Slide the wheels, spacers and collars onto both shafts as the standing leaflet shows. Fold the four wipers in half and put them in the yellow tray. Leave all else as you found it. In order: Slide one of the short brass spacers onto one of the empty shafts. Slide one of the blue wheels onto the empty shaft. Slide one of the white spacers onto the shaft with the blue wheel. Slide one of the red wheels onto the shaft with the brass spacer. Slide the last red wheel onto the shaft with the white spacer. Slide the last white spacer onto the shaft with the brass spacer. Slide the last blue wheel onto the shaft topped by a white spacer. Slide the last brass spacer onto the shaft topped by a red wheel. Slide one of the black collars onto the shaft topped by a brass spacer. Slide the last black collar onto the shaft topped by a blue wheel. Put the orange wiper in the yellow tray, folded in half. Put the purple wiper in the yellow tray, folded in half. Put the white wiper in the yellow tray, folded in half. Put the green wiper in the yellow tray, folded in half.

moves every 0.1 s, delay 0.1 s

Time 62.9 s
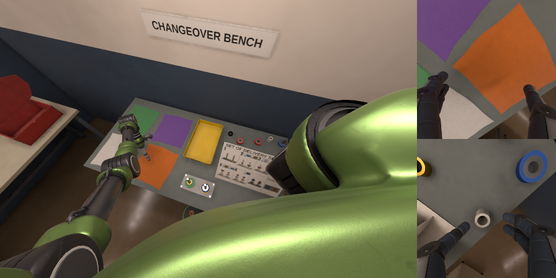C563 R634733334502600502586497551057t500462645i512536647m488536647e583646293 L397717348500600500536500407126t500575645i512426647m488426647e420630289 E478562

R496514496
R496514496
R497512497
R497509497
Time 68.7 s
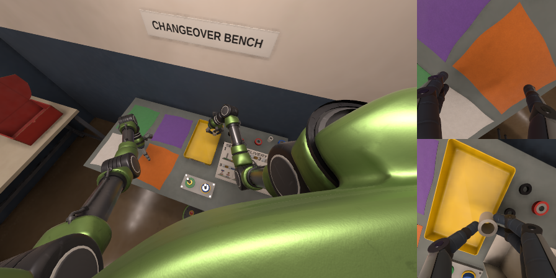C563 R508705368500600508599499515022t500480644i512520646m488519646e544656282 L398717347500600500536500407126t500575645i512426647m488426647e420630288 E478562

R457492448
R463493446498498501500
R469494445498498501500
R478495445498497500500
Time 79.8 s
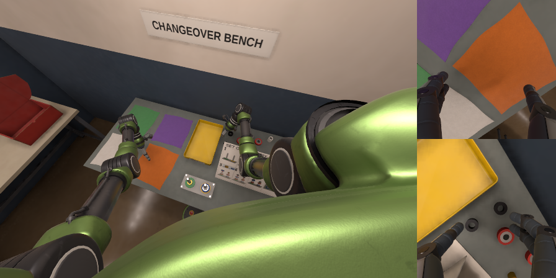C563 R543722380498599515573491568079t500451645i512548646m488548646e550651299 L398717348500600500536500407126t500575645i512426647m488426647e420630288 E478562

R554530492494480495500
R547526492495483496500
R537521492496486497500
R522512494
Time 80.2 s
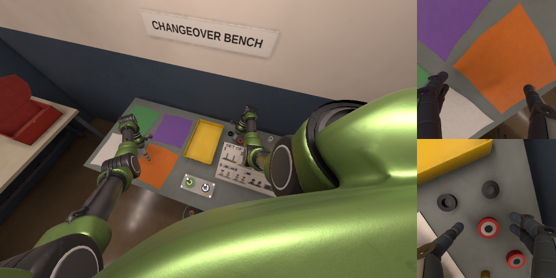C563 R560732378500600508556493583080t500451645i512548646m488548646e555647307 L397717347500600500536500407126t500575645i512426647m488426647e420630288 E478562

hold
R502501498
hold
hold
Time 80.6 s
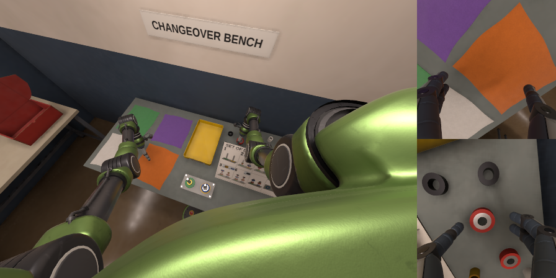C563 R564734377501600507552494585080t500451645i512548646m488548646e556647308 L398717347500600500536500407126t500575645i512426647m488426647e420630288 E478562

hold
R500501499499500500500
R501504498498501500500
R501507497496502500500
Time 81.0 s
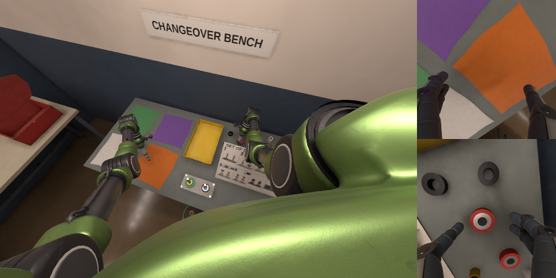C563 R564735377501600506552494585080t500451645i512548646m488548646e556646309 L398717347500600500536500407126t500575645i512426647m488426647e420630288 E478562

R501510496496503500500
R501512496496502501500
R501513495497502501500
R500512495
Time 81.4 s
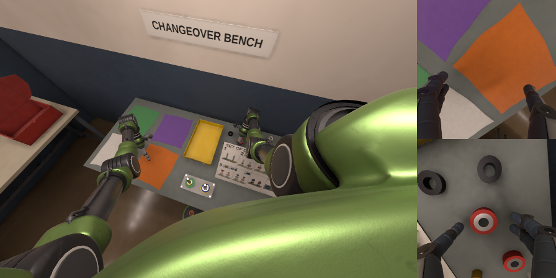C563 R564738376500600502554499584080t500451645i512548646m488548646e558643314 L398717347500600500536500407126t500575645i512426647m488426647e420630288 E478562

R499512495
R499510495
R499507496
R500503497
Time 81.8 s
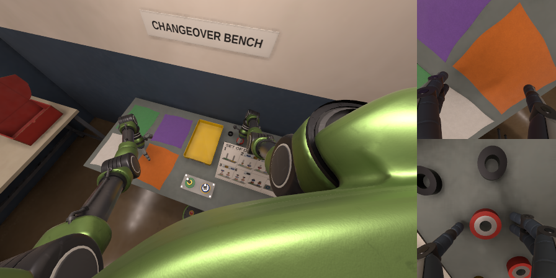C563 R564743374500600500555500584080t500451645i512548646m488548646e558642317 L398717347500600500536500407126t500575645i512426647m488426647e420630288 E478562

R500501498
hold
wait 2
Rt500509500i500491500m500491500
Rt500512500i500488500m500488500
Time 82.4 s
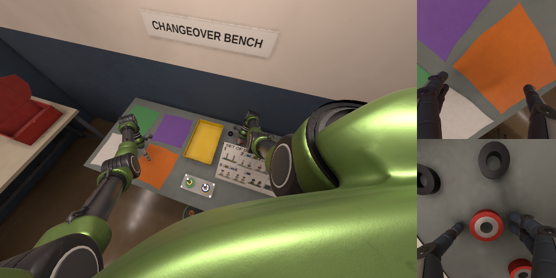C563 R564744374500600501555500584079t500451645i512548646m488548646e558641317 L398717348500600500536500407126t500575645i512426647m488426647e420630288 E478562

Rt500512500i500488500m500488500
Rt500512500i500488500m500488500
Rt500511500i500488500m500488500
Rt500502500i500499500m500499500
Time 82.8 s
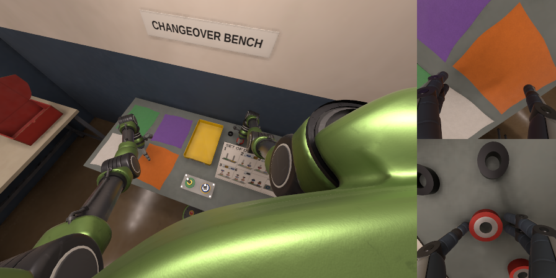C563 R564744374500600501555499584054t500465646i512536647m488536646e558641317 L398717347500600500536500407126t500575645i512426647m488426647e420630288 E478562

Rt500505499i500498500m500498500
Rt500510498i500496499m500494499
Rt500511497i500493498m500492498
Rt500513497i500489498m500488498
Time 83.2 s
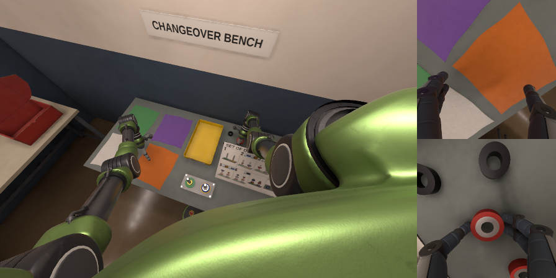C563 R564744374500600500555500584049t500468645i512533646m488534646e558641317 L398717348500600500536500407126t500575645i512426647m488426647e420630288 E478562

Rt500513497m500487498
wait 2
R500493501501501500500
R500486504503502500500
R499478507505505500500
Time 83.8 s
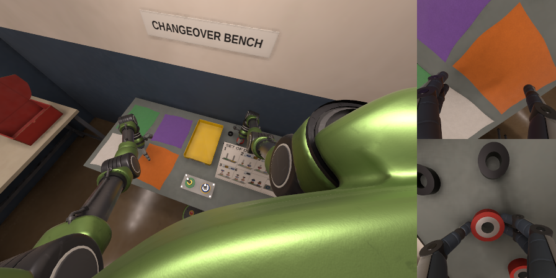C563 R564742375500600501555499583047t500468645i512532646m488534646e558642315 L398717347500600500536500407126t500575645i512426647m488426647e420630288 E478562

R497473509506507500500
R490471510508511501500
R482470512509515501500
R473472512509518502500
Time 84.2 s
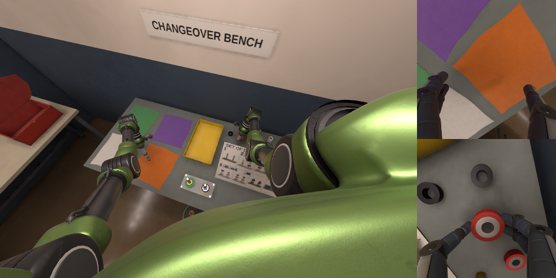C563 R562733379500600510564492576047t500468645i512532646m488534646e556648307 L398717347500600500536500407126t500575645i512426647m488426647e420630288 E478562

R467474512509518502500
R461475509507518503500
R457475506504518504500
R452474501501517505500
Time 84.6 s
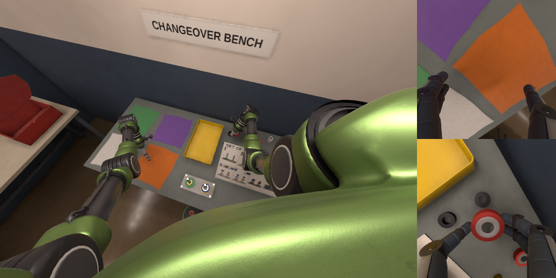C563 R550725383501598518579488560047t500468645i512532646m488534646e552651299 L398717347500600500536500407126t500575645i512426647m488426647e420630288 E478562

R447474497500517505500
R444475493500516505500
R442476490500516505500
R445479487499515505500
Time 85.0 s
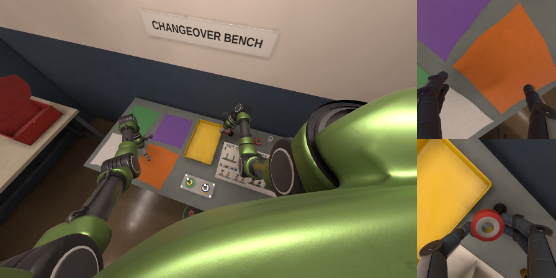C563 R534717383500598518589492545047t500468645i512532646m488534646e548653295 L398717347500600500536500407126t500575645i512426647m488426647e420630288 E478562

R449482484498513504500
R453485479497510503500
R454486474497507502500
R455488468496506501500
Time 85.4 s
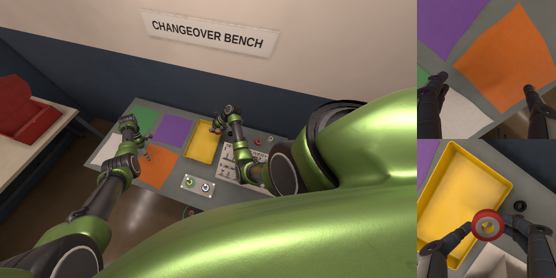C563 R515711377499599515595497531047t500468645i512532646m488534646e544655288 L398717347500600500536500407126t500575645i512426647m488426647e420630288 E478562

R455488462496505501500
R456489457496505501500
R457490454496504501500
R460491451496504501500
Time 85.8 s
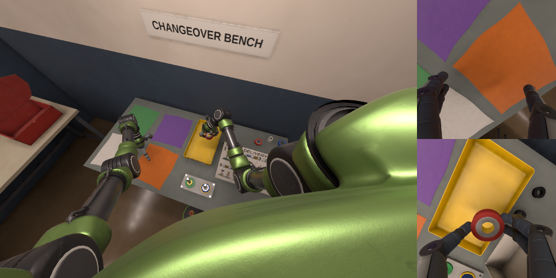C563 R499707364499599510597498525047t500468645i512532646m488534646e543656279 L398717348500600500536500407126t500575645i512426647m488426647e420630288 E478562

R464493449496504501500
R469494449496504501500
R473495448496503500500
R476496448497501500500
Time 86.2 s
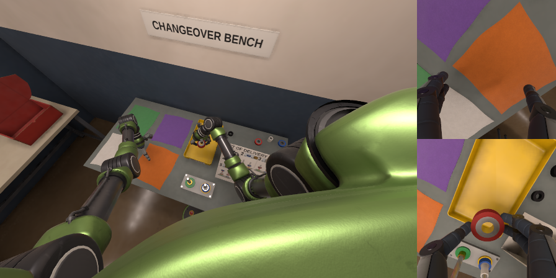C563 R488705349499600507598500521047t500468645i512532646m488534646e544657272 L398717348500600500536500407126t500575645i512426647m488426647e420630288 E478562

R479497446497499500500
R481498445498498500500
R482497443498497499500
R483498443498497499500
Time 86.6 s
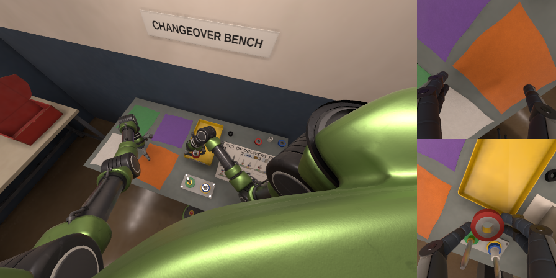C563 R480704329500600504598499522047t500468645i512532646m488534646e550657262 L398717348500600500536500407126t500575645i512426647m488426647e420630289 E478562

R484498443498497499500
R484499443498497500500
R484500444498498500500
R485503450
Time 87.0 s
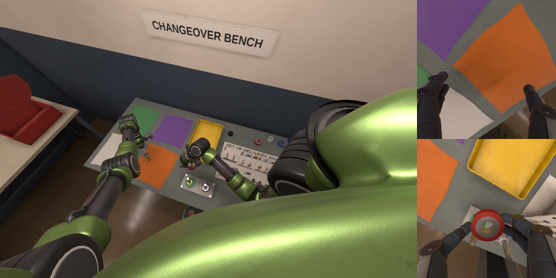C563 R474704310501600502597498525047t500468645i512532646m488534646e556657258 L398717348500600500536500407126t500575645i512426647m488426647e420630289 E478562

R487506457499499500500
R490507468
R493507476
R496504486
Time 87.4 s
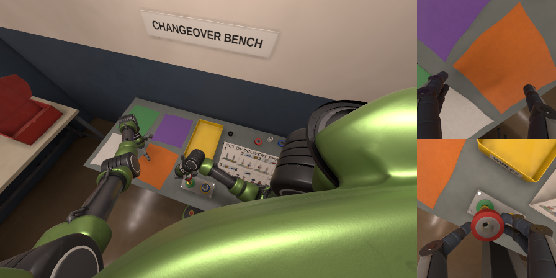C563 R469706298501600501597498526047t500468645i512532646m488534646e560656258 L398717348500600500536500407126t500575645i512426647m488426647e420630289 E478562

hold
R500500497
hold
hold
hold
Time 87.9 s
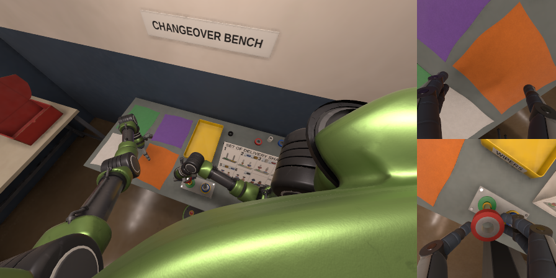C563 R469707296501600501597499526047t500468645i512532646m488534646e561656258 L398717348500600500536500407126t500575645i512426647m488426647e420630289 E478562

R501501500499500500500
R501503500
R501505500
R501506499
R501506499
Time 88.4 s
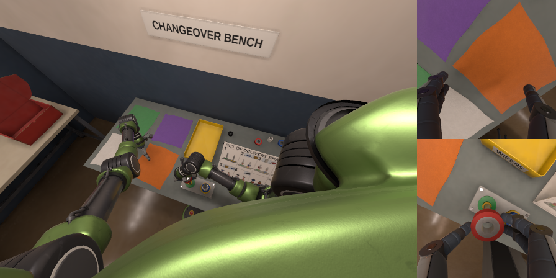C563 R469708296501600500597499526047t500468645i512532646m488534646e561656258 L398717348500600500536500407126t500575645i512426647m488426647e420630289 E478562

R501506499
R500507499
R500508499
R501509499
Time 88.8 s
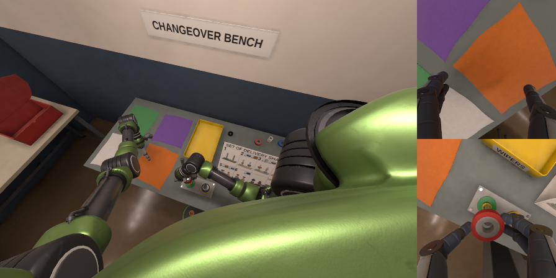C563 R469711296501600500597499526047t500468645i512532646m488534646e561656258 L398717348500600500536500407126t500575645i512426647m488426647e420630289 E478562

R501509499
R501512499
R500516499
R500518499
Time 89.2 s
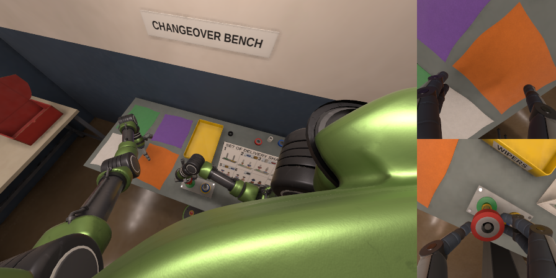C563 R469714296501600500597499526047t500468645i512532646m488534646e561656258 L398717348500600500536500407126t500575645i512426647m488426647e420630289 E478562

R500518499
R500518499
R500519499
R500519499
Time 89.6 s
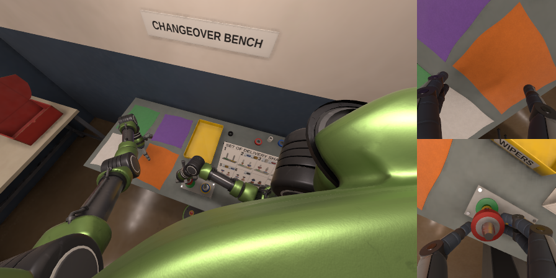C563 R469721296501600500597499526047t500469645i512532646m488534646e560656258 L398717348500600500536500407126t500575645i512426647m488426647e420630289 E478562

R500519499
R500518499
R500517499
R501515498
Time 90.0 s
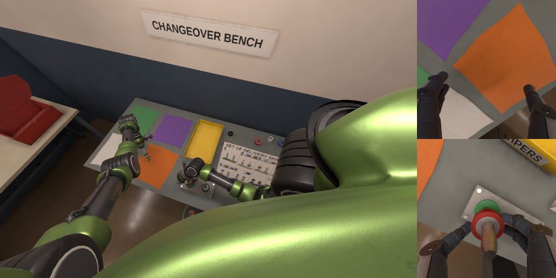C563 R469727297501600500597499526047t500469645i512532646m488534646e559657259 L398717348500600500536500407126t500575645i512426647m488426647e420630289 E478562

R500512499
R500508499
R500505499
Rt500511498m500487497
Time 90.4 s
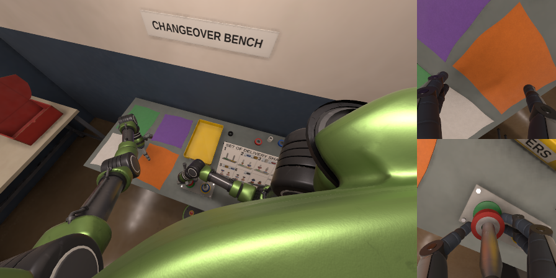C563 R469731296501600500597499526047t500469645i512532646m488534646e559657259 L398717348500600500536500407126t500575645i512426647m488426647e420630289 E478562

hold
hold
Rt500509499i500492499m500490499
R500500499t500503500i500497500m500497500
Rt500499500i500501500m500501500
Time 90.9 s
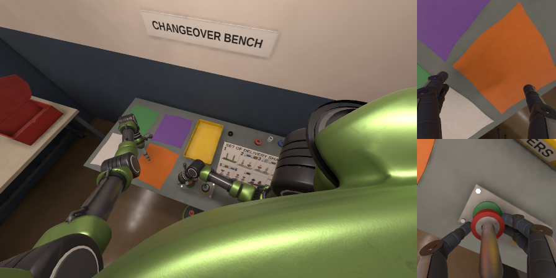C563 R469732296501600500597499526048t500468645i512533646m488534647e559657259 L398717348500600500536500407126t500575645i512426647m488426647e420630289 E478562

Rt500498500i500502500m500502500
Rt500497500i500503500m500503500
Rt500496500i500504500m500504500
Rt500488500i500512500m500512500
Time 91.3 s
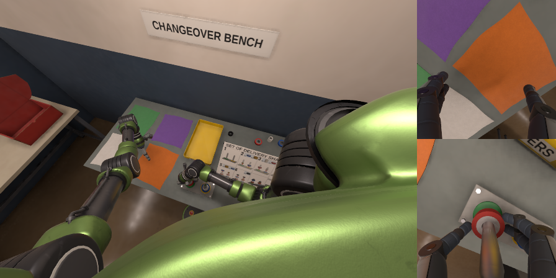C563 R469732296501600500597499526054t500465645i512536647m488537647e559657259 L398717348500600500536500407126t500575645i512426647m488426647e420630289 E478562

Ri500510500m500509500
Ri500507500m500505500
hold
R501499499
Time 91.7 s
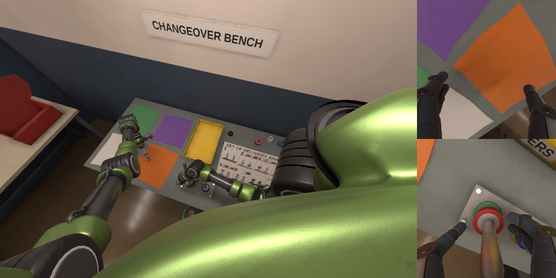C563 R469732296501600500597499526073t500455645i512545647m488545647e559657259 L398717348500600500536500407126t500575645i512426647m488426647e420630289 E478562

R501495499t500499500
R501488499t500498500i500501500m500501500
R501478499
R501469499t500498500i500502500
R501463499m500501500
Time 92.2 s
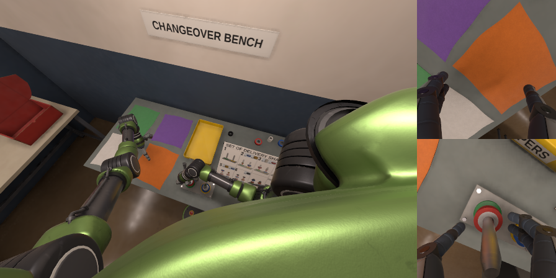C563 R469727296501600500597499526075t500453645i512545647m488546647e560656259 L398717348500600500536500407126t500575645i512426647m488426647e420630289 E478562

R500461499i500502500m500502500
R500461499t500499500
R500462499t500499500
R500467499
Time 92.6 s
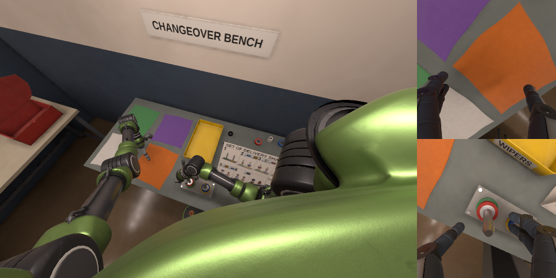C563 R469714296501600500597499526078t500452645i512547647m488547647e561656258 L398717348500600500536500407126t500575645i512426647m488426647e420630289 E478562

R501475499
R501485499
hold
R500497500
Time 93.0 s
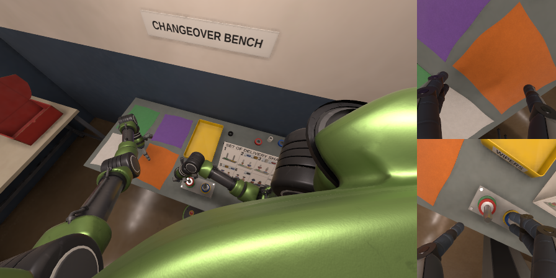C563 R469706296501600500597499526078t500452645i512547647m488547647e561656258 L398717348500600500536500407126t500575645i512426647m488426647e420630289 E478562

hold
hold
hold
R503500509
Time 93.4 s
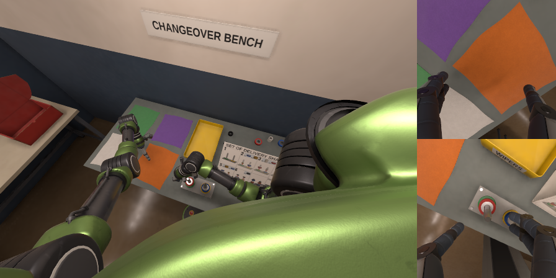C563 R469706297501600500597499526078t500452645i512547647m488547647e560656258 L398717348500600500536500407126t500575645i512426647m488426647e420630289 E478562

R507499520501500500500
R512499536502500500500
R516499547503499501500
R520499554503499501500
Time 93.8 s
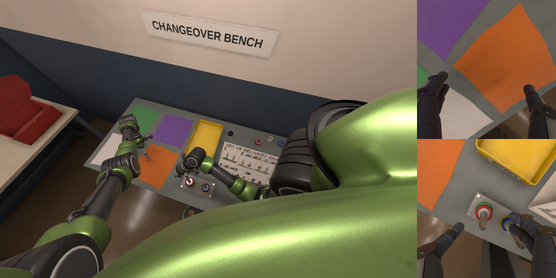C563 R472706307501600502596499526078t500452645i512547647m488547647e557657258 L398717348500600500536500407126t500575645i512426647m488426647e420630289 E478562

R523499556503499501500
R525499555503499501500
R526499553504499501500
R527499552504499501500
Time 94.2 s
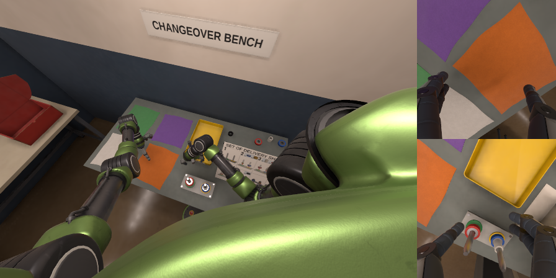C563 R480706325499600505596500528078t500452645i512547647m488547647e552657260 L398717348500600500536500407126t500575645i512426647m488426647e420630289 E478562

R528499551504499501500
R528499550503499501500
R529499550503499501500
R530500549504498500500
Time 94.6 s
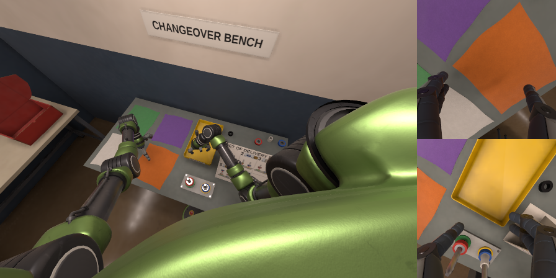C563 R490706343497600508596501529078t500452645i512547647m488547647e547658266 L398717348500600500536500407126t500575645i512426647m488426647e420630289 E478562

R532500550504497499500
R534501550504496498500
R537503550504496498500
R540504549504496498500
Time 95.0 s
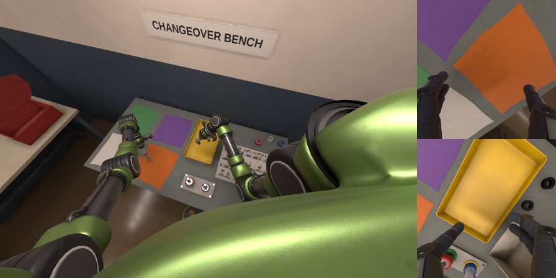C563 R501706360498599512595498533078t500452645i512547647m488547647e544657276 L398717348500600500536500407126t500575645i512426647m488426647e420630288 E478562

R542506548505496498500
R544506545505495498500
R546507541504495498500
R547507534504495498500
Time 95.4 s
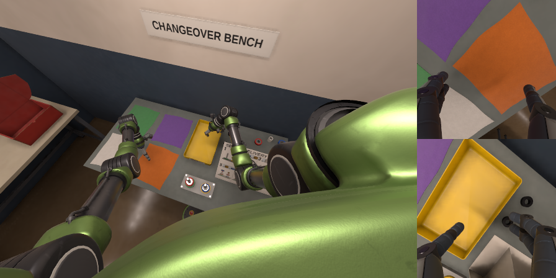C563 R516709375498599517593495538078t500452645i512547647m488547647e544655286 L398717348500600500536500407126t500575645i512426647m488426647e420630288 E478562

R547507528504496498500
R547507521503495497500
R549507515502493496500
R552507510501492495500
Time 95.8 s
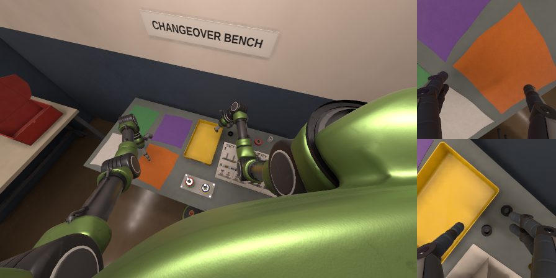C563 R530711383499598520590492542078t500452645i512547647m488547647e546654292 L398717347500600500536500407126t500575645i512426647m488426647e420630288 E478562

R555507506500491495500
R559507504500491495500
R561508501499491495500
R562508499499492495500
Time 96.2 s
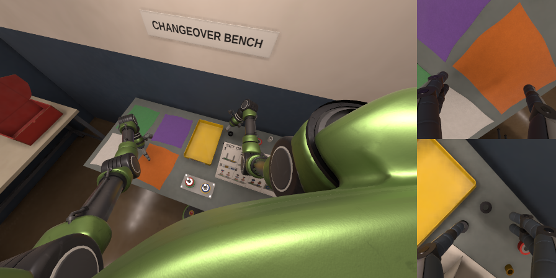C563 R549714386502598520585487551078t500452645i512547647m488547647e551652297 L398717347500600500536500407126t500575645i512426647m488426647e420630288 E478562

R562509496499491495500
R561508493498491495500
R559509489497490496500
R557509487495490497500
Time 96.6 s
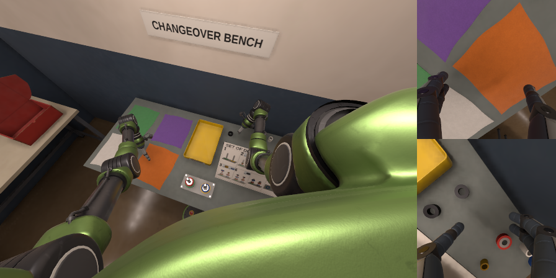C563 R573718384505598519577484562078t500452645i512547647m488547647e558650302 L397717347500600500536500407126t500575645i512426647m488426647e420630288 E478562

R556510486493489499500
R556511484492488499500
R554511482492489499500
R546510482493490499500
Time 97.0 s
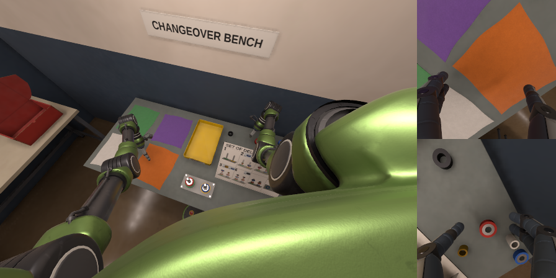C563 R592722378504599511568489572078t500452645i512547647m488547647e566645308 L397717347500600500536500407126t500575645i512426647m488426647e420630288 E478562

R535507485494492500500
R521503490
hold
hold
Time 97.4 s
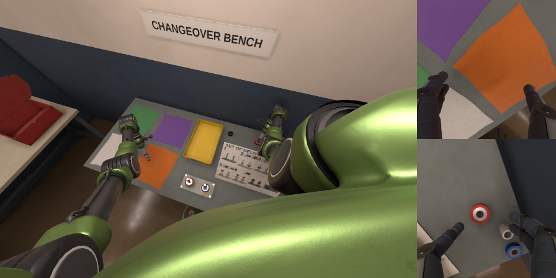C563 R601724374503600506563494577078t500452645i512547647m488547647e571642311 L397717347500600500536500407126t500575645i512426647m488426647e420630288 E478562

hold
hold
hold
hold
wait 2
